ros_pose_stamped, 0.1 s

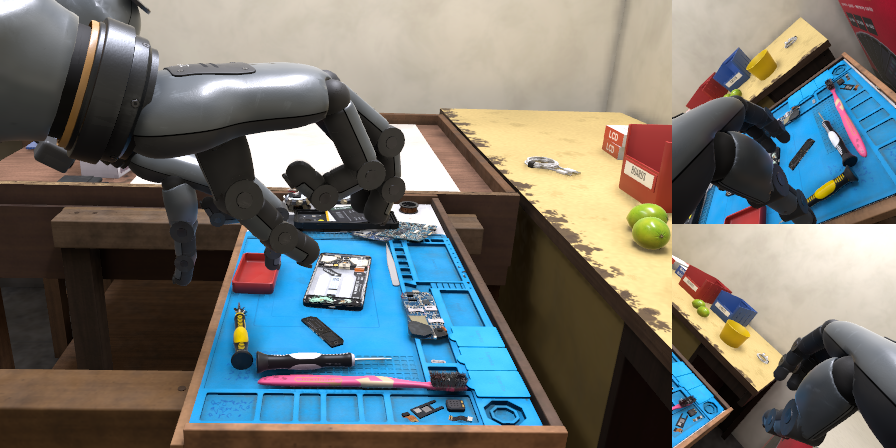R 597 -422 219, 53 -1 -85, 85 -1 53, 31, tips 17 23 124, 26 71 125, 6 71 124, -13 40 66. L 587 -195 98, 19 -1 -98, -95 24 -18, 72, tips 17 -2 125, 27 -90 125, 6 -91 125, -13 -40 67. Camera 451 -746 353, 39 85 -36, 91 -40 3
right_pose: {position: {x: 0.5966, y: -0.4217, z: 0.2194}, orientation: {x: 0.684, y: 0.676, z: 0.193, w: 0.195}}
right_gripper: {position: 0.0313}
right_thumb: {thumb_x: 0.0168, thumb_y: 0.0229, thumb_z: 0.1236}
right_index: {index_x: 0.0257, index_y: 0.0707, index_z: 0.1247}
right_middle: {middle_x: 0.0056, middle_y: 0.0706, middle_z: 0.1244}
right_ring: {ring_x: -0.0131, ring_y: 0.0404, ring_z: 0.0665}
left_pose: {position: {x: 0.5867, y: -0.1950, z: 0.0976}, orientation: {x: -0.613, y: 0.785, z: -0.062, w: 0.070}}
left_gripper: {position: 0.0722}
left_thumb: {thumb_x: 0.0169, thumb_y: -0.0015, thumb_z: 0.1250}
left_index: {index_x: 0.0275, index_y: -0.0897, index_z: 0.1248}
left_middle: {middle_x: 0.0056, middle_y: -0.0906, middle_z: 0.1246}
left_ring: {ring_x: -0.0131, ring_y: -0.0401, ring_z: 0.0669}

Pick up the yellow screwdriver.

right_pose: {position: {x: 0.5962, y: -0.4220, z: 0.2194}, orientation: {x: 0.685, y: 0.675, z: 0.194, w: 0.196}}
right_gripper: {position: 0.0309}
right_thumb: {thumb_x: 0.0171, thumb_y: 0.0230, thumb_z: 0.1235}
right_index: {index_x: 0.0258, index_y: 0.0709, index_z: 0.1247}
right_middle: {middle_x: 0.0056, middle_y: 0.0702, middle_z: 0.1247}
right_ring: {ring_x: -0.0132, ring_y: 0.0401, ring_z: 0.0661}
left_pose: {position: {x: 0.5945, y: -0.2025, z: 0.0721}, orientation: {x: -0.615, y: 0.788, z: -0.022, w: 0.019}}
left_gripper: {position: 0.0609}
left_thumb: {thumb_x: 0.0168, thumb_y: -0.0025, thumb_z: 0.1236}
left_index: {index_x: 0.0265, index_y: -0.0777, index_z: 0.1248}
left_middle: {middle_x: 0.0056, middle_y: -0.0786, middle_z: 0.1246}
left_ring: {ring_x: -0.0130, ring_y: -0.0402, ring_z: 0.0666}
